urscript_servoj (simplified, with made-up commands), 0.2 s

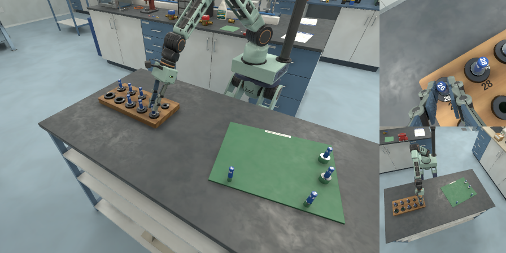R joints 25 41 20 88 -26 26 16, 705 -128 86, 48 -7 -88, -14 -99 0, 20. Torso joints 335. Base. Camera 1169 498 617, -57 -50 -65, -66 75 -1
servoj([0.4411, 0.7111, 0.3542, 1.5436, -0.4474, 0.4453, 0.2737])
rq_move(218)
set_torso([0.335])
set_base([0.000, 0.000, 0.0000])

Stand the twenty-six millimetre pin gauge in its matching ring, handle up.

servoj([0.4398, 0.7110, 0.3533, 1.5437, -0.4480, 0.4450, 0.2746])
rq_move(206)
